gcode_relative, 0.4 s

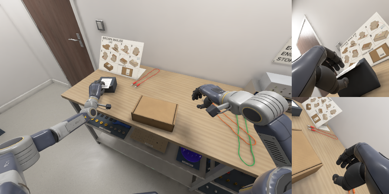R 450 -268 1097, 34 5 -94, 93 16 34, 24, tips 15 27 124, 21 66 125, 4 66 126, -12 67 122, -28 69 110. L 766 235 961, 86 -8 -50, -50 5 -87, 26, tips 15 -26 124, 21 -67 125, 4 -67 125, -12 -68 121, -27 -70 109. Base. Head -5 44. Camera 115 -8 1473, 71 -6 -70, -9 -100 0

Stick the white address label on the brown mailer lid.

T1 G91 G1 X0.0 Y0.0 Z0.0 A0.0 B0.0 C0.0 S24.1
T2 G91 G1 X0.2 Y0.1 Z-1.5 A0.0 B0.0 C0.0 S13.9
T2 M100 (thumb) 0.0 -3.6 0.0
T2 M100 (index) 0.0 5.3 0.1
T2 M100 (middle) 0.0 5.8 0.1
T2 M100 (ring) 0.0 6.7 0.0
T2 M100 (little) 0.0 6.6 0.1
